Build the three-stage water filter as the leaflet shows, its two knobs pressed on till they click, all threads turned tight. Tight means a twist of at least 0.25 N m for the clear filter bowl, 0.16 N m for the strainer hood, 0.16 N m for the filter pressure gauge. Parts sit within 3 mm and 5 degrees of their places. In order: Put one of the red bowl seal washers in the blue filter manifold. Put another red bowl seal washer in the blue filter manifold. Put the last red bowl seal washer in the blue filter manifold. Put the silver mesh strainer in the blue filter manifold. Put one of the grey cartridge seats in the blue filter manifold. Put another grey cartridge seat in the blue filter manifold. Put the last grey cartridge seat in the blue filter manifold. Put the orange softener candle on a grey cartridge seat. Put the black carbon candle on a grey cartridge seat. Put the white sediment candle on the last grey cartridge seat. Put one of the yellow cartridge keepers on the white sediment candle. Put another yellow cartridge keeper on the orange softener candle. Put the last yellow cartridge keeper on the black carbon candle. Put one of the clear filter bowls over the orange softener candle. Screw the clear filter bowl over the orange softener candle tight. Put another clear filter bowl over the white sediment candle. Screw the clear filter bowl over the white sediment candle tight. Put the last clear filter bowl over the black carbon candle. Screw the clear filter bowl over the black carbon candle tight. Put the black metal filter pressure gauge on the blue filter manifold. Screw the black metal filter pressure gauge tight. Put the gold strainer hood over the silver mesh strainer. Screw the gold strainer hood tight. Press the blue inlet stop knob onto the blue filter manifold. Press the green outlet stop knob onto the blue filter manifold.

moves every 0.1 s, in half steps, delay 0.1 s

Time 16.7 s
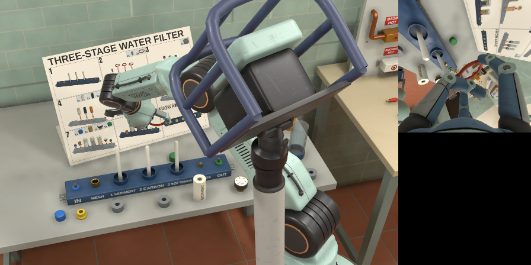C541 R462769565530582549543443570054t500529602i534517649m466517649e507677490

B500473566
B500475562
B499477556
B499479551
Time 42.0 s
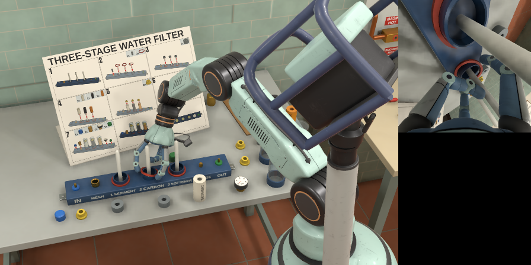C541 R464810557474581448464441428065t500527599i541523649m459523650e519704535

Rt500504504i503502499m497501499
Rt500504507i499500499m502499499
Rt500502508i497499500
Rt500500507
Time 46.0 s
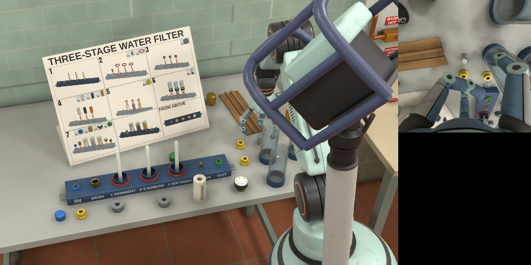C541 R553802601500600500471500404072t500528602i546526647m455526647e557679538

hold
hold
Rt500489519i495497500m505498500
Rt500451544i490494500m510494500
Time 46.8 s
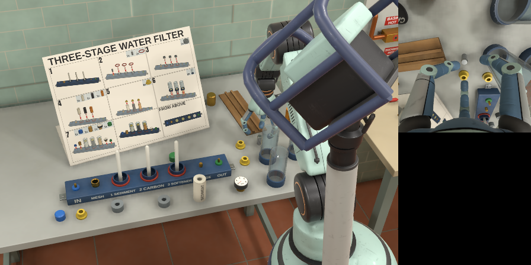C541 R553802601500600500471500404049t500479646i533518647m467519647e557679538

Ri489494500m511494500
Rt500501499i498499499m502499499
Rt500508497i491495496m509495496
Rt500502500i496498499m504498499
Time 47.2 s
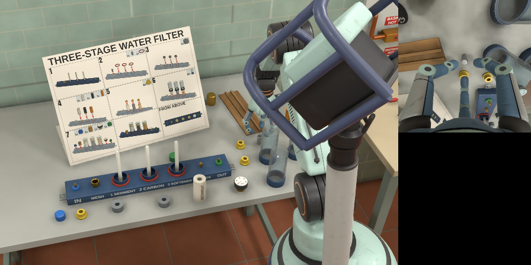C541 R553802601500600500471500404035t500480645i524514646m476514646e557679538

Rt500508497i486492495m514492495
Rt500512494i480489491m520489491
Rt500497501i501500501m499500501
Rt500490504i508504505m493504505
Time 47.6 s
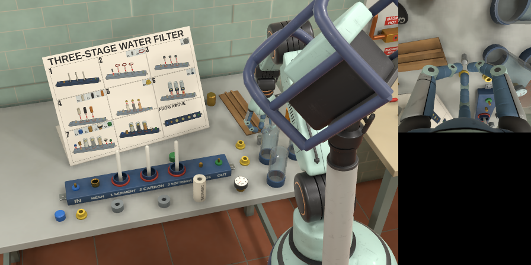C541 R553802601500600500471500404004t500489642i508505640m492505640e557679538

hold
hold
R500512500
R500524500
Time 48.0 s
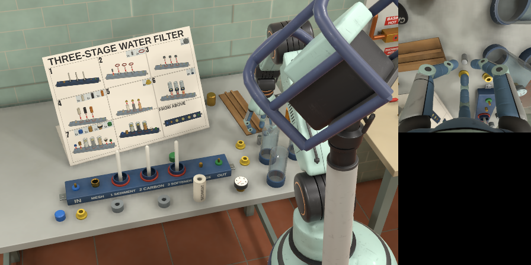C541 R553803601500600500471500404029t500477647i520511647m481511647e556680538

R499532503
R499532503
R500526500
R500518500
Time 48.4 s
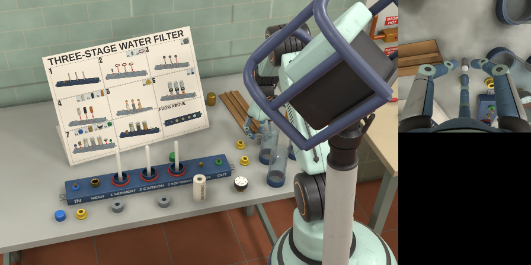C541 R553810601500600500471500404029t500477647i520511647m481511647e556684541

hold
R500504500
hold
hold
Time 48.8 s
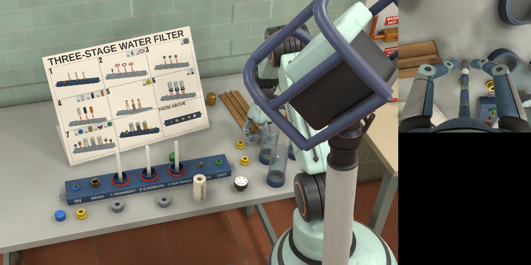C541 R553811601500600500471500404029t500477647i520511647m481511647e556684542

Rt500506500i495498500m505497500
hold
Rt500506500i495497500m505497500
Rt500506500i495497500m505497500
Rt500506500i495497500m505497500
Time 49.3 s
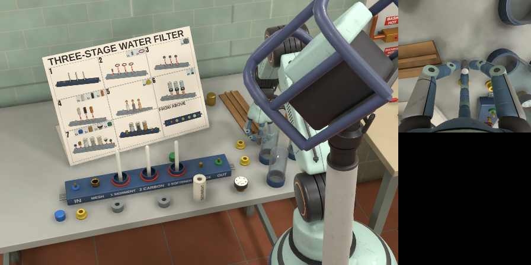C541 R553811601500600500471500404018t500483647i515509647m485508647e556684542

Rt500506500i495497500m505497500
Rt500502499i498499499m502499499
Rt500504497i493496496m506496496
Rt500508495i489494493m510494493
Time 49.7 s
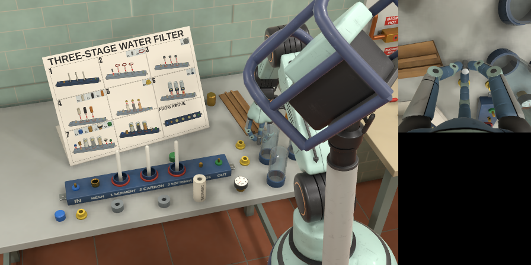C541 R553811601500600500471500404013t500486648i513508648m488507648e556684542

R500500500t500510495i487493493m512493493
Ri488493494
Rt500509496i489493494
R500496500
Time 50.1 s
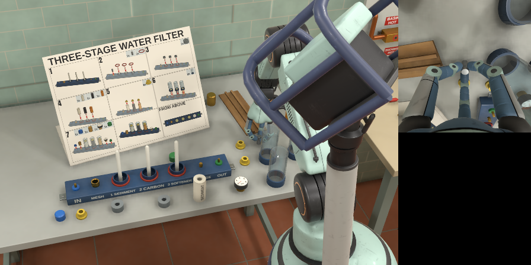C541 R553811601500600500471500404011t500487646i512507647m488506646e556684542

R500480500
R498458501
R492430501500502500500
R485410501500504500500
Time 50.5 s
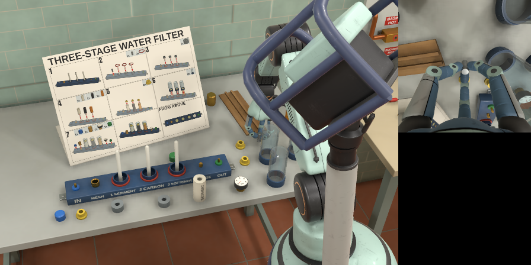C541 R553804601500600500471500404011t500487646i513507647m489506646e556679538

R471404501500506500500
R456408502500506500500
R438424504500508500500
R424444507500510500500
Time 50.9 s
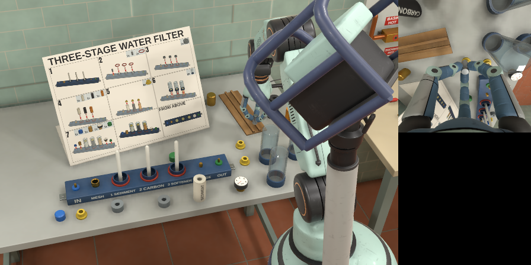C541 R545784602500600501467501406011t500487646i513507647m489506646e554672529

R409466505498510501500
R398484505498510501500
R394494498500510500500
R393496490500510500500
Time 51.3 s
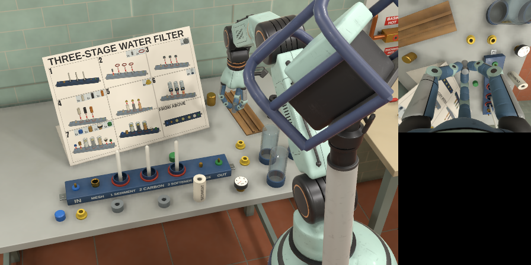C541 R524777603500600500459500409011t500487646i513507647m489506646e545675529

R395496483500510500500
R396496478501510502500
R396498472501510502500
R398498467500510500500
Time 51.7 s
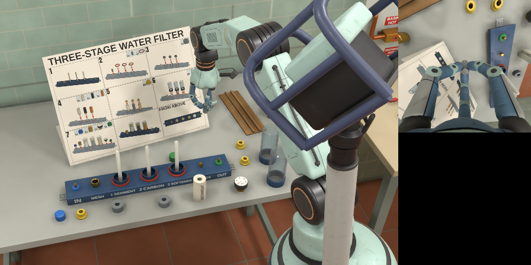C541 R500776599501600500452501412011t500487646i513507647m489506646e535679527

R399496464501510502500
R401496462501510502500
R401496457500510500500
R401498455498510501500
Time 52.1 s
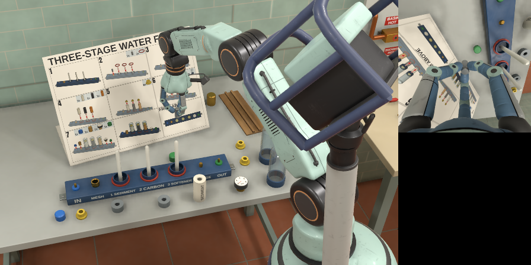C541 R478775592501600501445501416011t500487646i513507647m489506646e525684524

R400498453499510503500
R404500452501510502500
R407502449501510502500
R408506445500510500500
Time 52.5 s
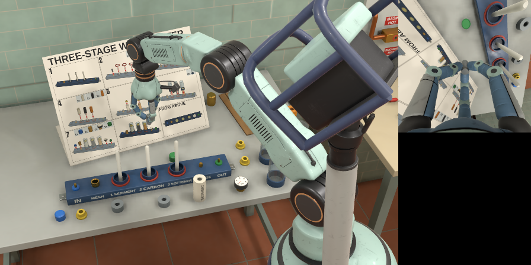C541 R456775581500600501439501421011t500487646i513507647m489506646e514691521

R411510441500510500500
R413516436501510502500
R422524431499510503500
R433530426498508501500
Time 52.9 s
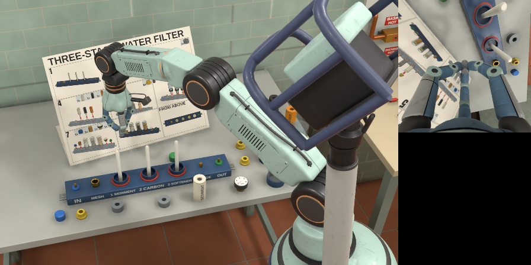C541 R436778568500600501433501426011t500487646i513507647m489506646e504700516

R445540419500508500500
R457550417501508502500
R467552427501506502500
R476554441500504500500
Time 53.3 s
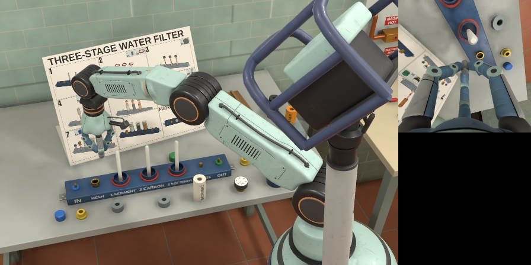C541 R425787551500600501429500430011t500487646i513507647m489506646e498704508

R485546463
R494534483
R498518494i488493493m511494495
hold
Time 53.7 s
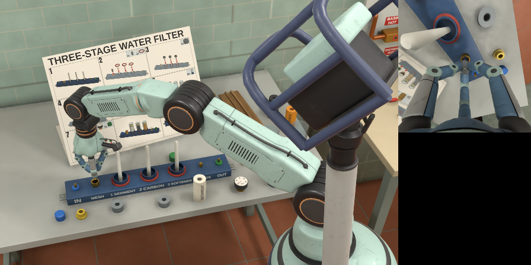C541 R422796544501600501428501431011t500487646i513507647m489506646e495707506

hold
hold
R501510502498502501500
R501518502
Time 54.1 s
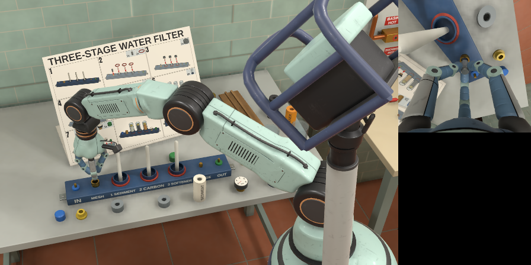C541 R422797544500600500428500431011t500487647i512507647m489506647e495707507

R500522500
R500520500
R500520500
R499518503
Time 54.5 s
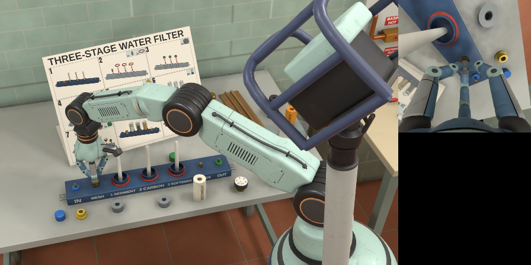C541 R422801544500600500427500432011t500487647i512507647m489506647e495709507

R499512503
hold
hold
Rt500507497i491494495m508495495
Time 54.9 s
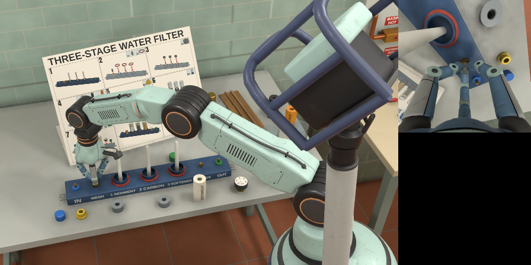C541 R421803544500600500427500432011t500487647i512507647m489506647e494711508

Rt500502499i497498499m503498499
Rt500499500i501501500m499501500
Rt500497500i503502500m497502500
Rt500495500i504502500m496502500
Rt500492499i506504499m492504499
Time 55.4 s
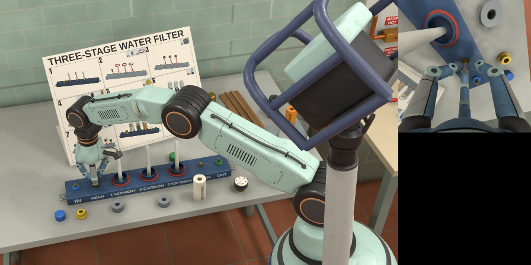C541 R421803544500600500427500432016t500485647i515508647m487508647e494711508

Rt500494500i504502500m495503500
Rt500497500
R500498500t500495500i504502500m496503500
R501490496t500488500i511506500m489506500
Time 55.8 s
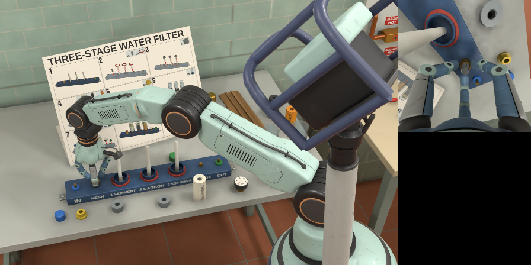C541 R421803544500600500427500432028t500478647i519511647m481511647e494711508

R503480491i510506500
R505482477t500492500
R509492463
R516506446
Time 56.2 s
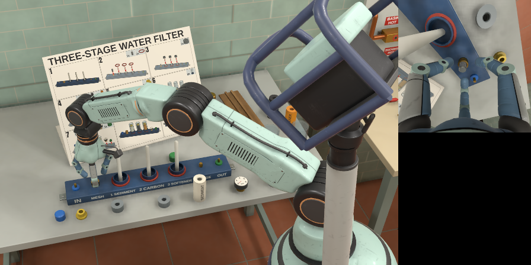C541 R422800541500600500427500432050t500467647i529517647m471516647e495705505

R524516435
R537516441
R549512456500500500500
R554510478
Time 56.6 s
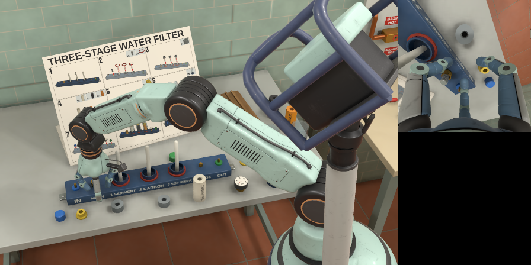C541 R428803528500600500427500432052t500466646i529517647m471517647e498695499

R555510494
R544512504
R529512505
R513506502
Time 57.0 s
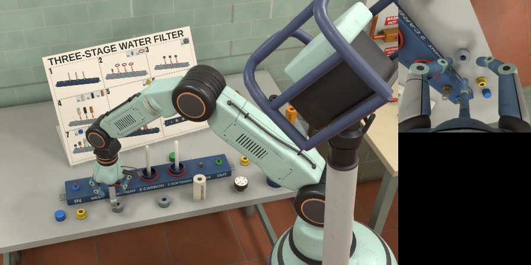C541 R438806527500600500427500432052t500466646i529517647m471517647e502689499

R504502501
hold
hold
R499510498
R499520498
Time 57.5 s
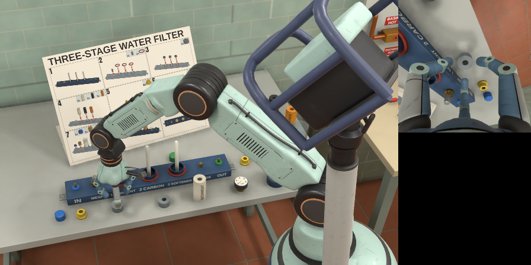C541 R440806527500600500427500432052t500466646i529517647m471517647e502690499

R500526500
R498526501
R500522500
R500516500
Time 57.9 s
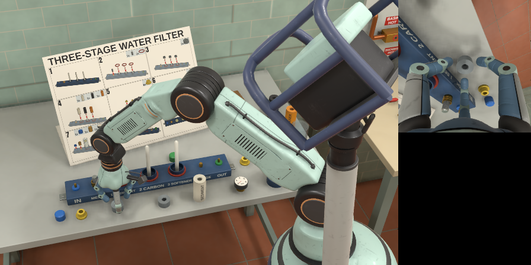C541 R439812527500600500427500432052t500466646i529517647m471517647e500693500

R500508500
hold
hold
Rt500505500i495497500m505497500
hold
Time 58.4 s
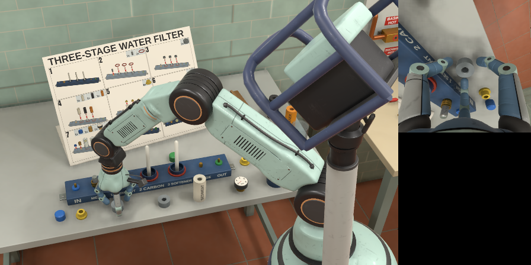C541 R440814527500600500427500432052t500466646i529517647m471517647e500693500

Rt500505500i495497500m505497500
Rt500505500i495497500m505497500
Rt500505500i495497500m505497500
Rt500505500i495497500m505497500
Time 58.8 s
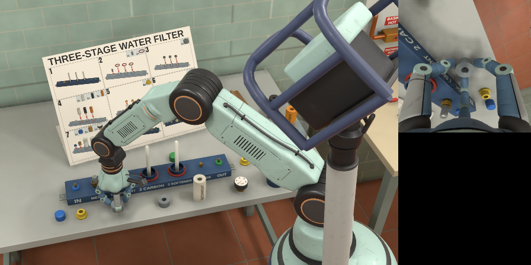C541 R440814527500600500427500432038t500473646i523513647m477513647e500693500

Rt500505500i495497500m505497500
Rt500501500i498499499m503499499
Rt500505498i492495496m509496496
Rt500510495i485492492m515492492
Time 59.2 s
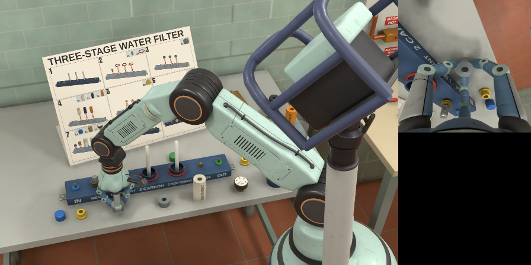C541 R440814527500600500427500432032t500476647i521512647m479512647e500693500

Rt500513494i482490491m517490491
hold
R500496500m516491492
R500482500
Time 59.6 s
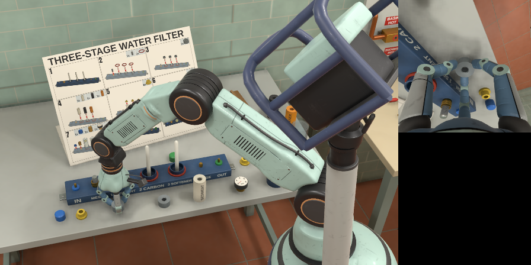C541 R440813527500600500427500432030t500477646i520511646m480511646e500693500

R500462500
R500434500
R501412504
R501402510
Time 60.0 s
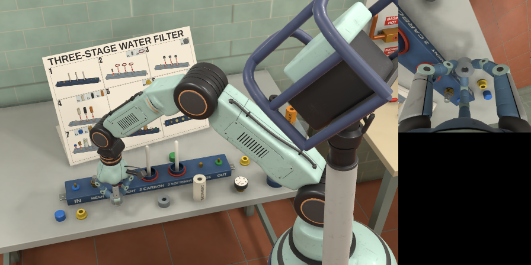C541 R440800527500600500427500432030t500477646i520511646m480511646e504686498

R499402515
R499402528
R501408540
R499424549
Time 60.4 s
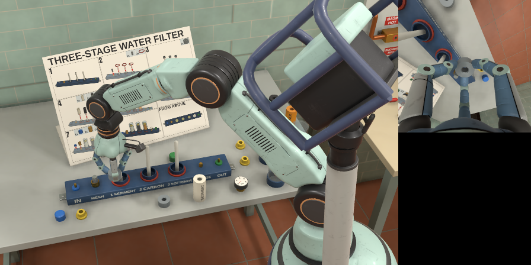C541 R440778533500600500427500432030t500477646i520511646m480511646e511678498

R498442556
R499468559
R498490558
R498504545
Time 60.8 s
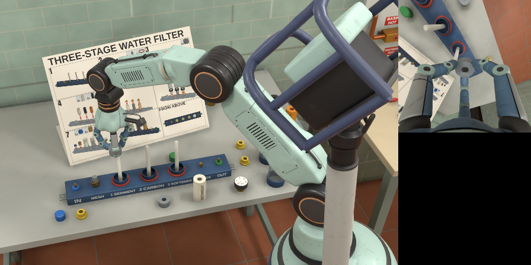C541 R440770545500600500427500431030t500477646i520511646m480511646e511680503

R499512528502500499500
R500510513
hold
hold
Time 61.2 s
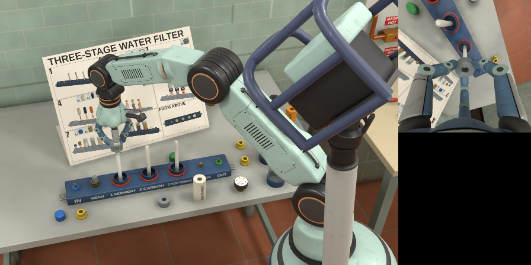C541 R440772549500600500427500431030t500477646i520511646m480511646e510682505

hold
R501508497
R501518497m516492492
R502524499
R500526500
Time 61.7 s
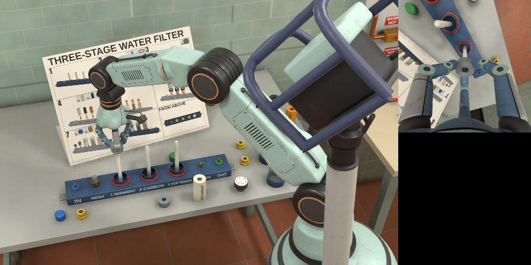C541 R440775549500600500427501431030t500477646i520511646m480511646e510683505

R500540500
R502558499
R502572499
R502578499
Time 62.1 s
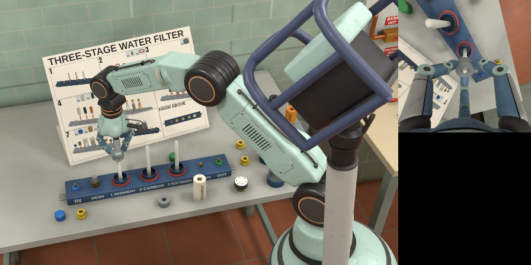C541 R440785549500600500427500431030t500477646i520512646m480511646e507687507

R502572499
R502558499
R502540499
R502528499
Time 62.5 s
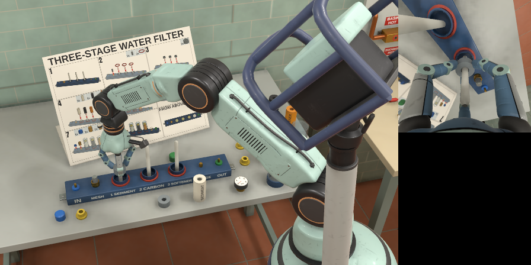C541 R440799549500600500427500431030t500477646i520512646m480511646e504693509

R502514499
hold
hold
Rt500508497i487492494m513494495
Rt500503499i495497498m505498498
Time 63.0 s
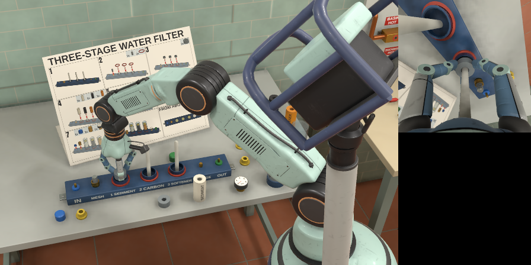C541 R440801549500600501427500431030t500477646i520512646m480511646e504694509

Rt500499500i501501500m499500500
Rt500497500i503502500m497501500
Rt500495500i504502500m496502500
Rt500491500i508504500m493504500
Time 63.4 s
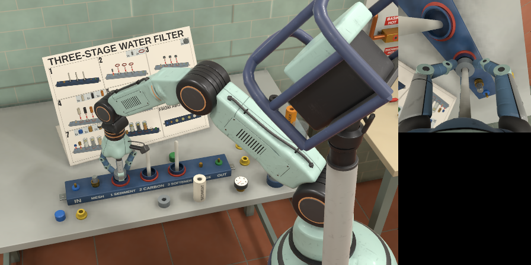C541 R440802549500600500427500431037t500474646i523514647m477513647e504694509

Rt500494501i506503500m494504500
Rm497503500
Ri501500500
Rt500498500i501500500m499501500
R501492491
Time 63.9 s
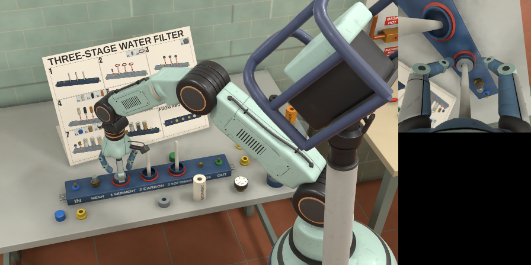C541 R440801549500600500427500431049t500468647i528517647m472516647e504694509

R506484479
R516480461
R527482442
R545492439
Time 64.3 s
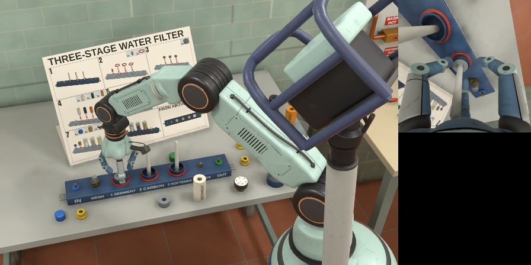C541 R443798543500600501427500432051t500466647i529517647m471517647e506686504

R566504444
R583516457
R594524471
R589526489
